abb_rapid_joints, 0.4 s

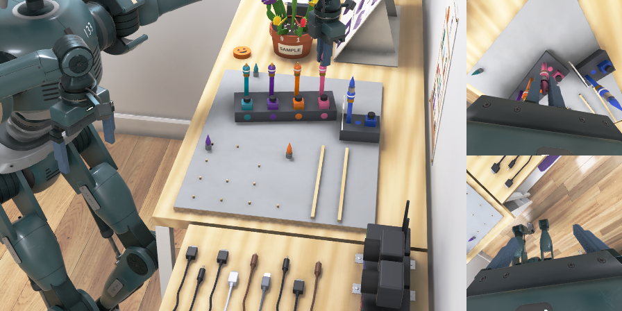R joints 128 50 -101 114 -60 97 -116, 368 -195 1089, 0 0 -100, 0 -100 0, 110. L joints 90 78 -82 70 -93 98 56, 424 590 954, -1 1 -100, 90 -44 -1, 15. Torso joints 344. Base. Camera 1330 -985 1967, -49 64 -59, 80 60 -1
T_ROB_R: MoveAbsJ [128.3,49.7,-101.0,113.9,-60.2,97.1,-116.3], vmax, fine, tool0;
T_ROB_R: g_MoveTo 110.0;
T_ROB_L: MoveAbsJ [90.3,77.9,-82.0,70.2,-93.3,98.3,56.0], vmax, fine, tool0;
T_ROB_L: g_MoveTo 15.3;
Set_torso [344.3];
Set_base [0.0,0.0,0.0];

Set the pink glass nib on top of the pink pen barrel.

T_ROB_R: MoveAbsJ [128.1,49.7,-101.1,114.1,-60.4,96.9,-116.2], vmax, fine, tool0;
T_ROB_L: MoveAbsJ [89.3,78.1,-81.6,70.1,-93.0,97.6,4.5], vmax, fine, tool0;
T_ROB_L: g_MoveTo 11.8;
Set_torso [346.3];
Set_base [-0.3,0.1,0.0];
